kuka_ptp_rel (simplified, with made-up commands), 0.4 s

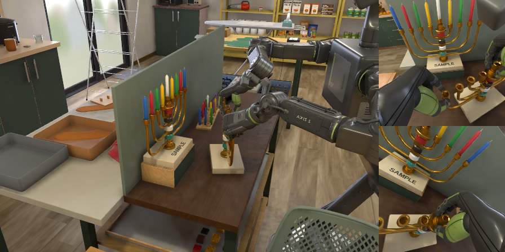R joints 92 4 -89 92 -123 106 -71, 493 36 1031, 0 -1 -100, 89 -45 0, 16, tips 13 30 124, 25 60 125, 7 63 125, -10 43 56, -22 42 51. L joints 77 70 -78 116 77 -46 56, 484 198 1033, -3 -50 -87, -100 7 0, 6, tips 16 -31 124, 16 -60 126, 7 -45 63, -10 -43 56, -22 -42 51. Torso joints 453. Base. Camera 570 1166 1542, 6 -89 -45, -100 -6 0

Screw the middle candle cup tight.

R: PTP_REL {A1 -0.29, A2 -3.20, A3 0.55, A4 -4.94, A5 1.79, A6 5.05, A7 6.91}
R: GRIP(1.6)
R: SET_thumb({thumb_x 1.1, thumb_y 0.0, thumb_z -1.0})
L: GRIP(0.0)
